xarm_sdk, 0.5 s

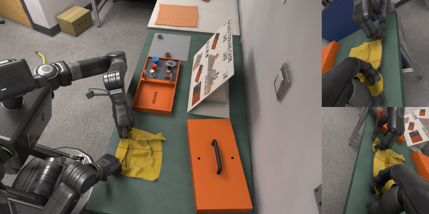R 477 -122 23, 0 0 -100, 31 95 0, 27, tips 15 26 124, 24 68 125, 6 68 125, -10 40 66, -21 39 59. L 477 69 23, 0 0 -100, -46 89 0, 29, tips 15 -25 125, 24 -69 125, 6 -69 125, -10 -40 66, -21 -39 60. Base. Camera 728 -467 862, -10 64 -77, 99 16 0
right.set_servo_cartesian([477.0, -121.8, 23.2, 179.7, 0.1, 161.8])
right.set_gripper_position(243)
right.move_thumb(15.1, 25.7, 124.2)
right.move_index(24.0, 68.1, 125.5)
right.move_middle(6.4, 68.2, 125.0)
right.move_ring(-9.9, 40.4, 65.8)
right.move_little(-21.4, 39.2, 59.4)
left.set_servo_cartesian([477.1, 69.4, 23.5, -179.9, 0.2, -152.3])
left.set_gripper_position(253)
left.move_thumb(15.3, -25.2, 124.7)
left.move_index(23.5, -68.8, 125.1)
left.move_middle(6.1, -68.7, 125.3)
left.move_ring(-10.0, -40.2, 66.2)
left.move_little(-21.1, -38.8, 59.7)
base.move(0.0, 0.0, 0.0)

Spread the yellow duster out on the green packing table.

right.set_servo_cartesian([478.1, -121.4, 43.7, 179.7, 0.1, 161.8])
right.set_gripper_position(246)
right.move_thumb(15.0, 25.2, 124.6)
right.move_index(23.7, 68.7, 125.1)
right.move_middle(6.4, 68.5, 125.2)
right.move_ring(-9.9, 40.5, 66.0)
right.move_little(-20.7, 39.0, 58.5)
left.set_servo_cartesian([478.0, 70.5, 43.4, -179.9, 0.2, -152.3])
left.set_gripper_position(252)
left.move_thumb(15.3, -24.8, 124.4)
left.move_index(23.5, -68.6, 125.0)
left.move_middle(6.3, -68.6, 125.2)
left.move_ring(-10.2, -40.4, 65.3)
left.move_little(-20.8, -38.7, 59.8)
base.move(0.2, 0.2, 0.0)
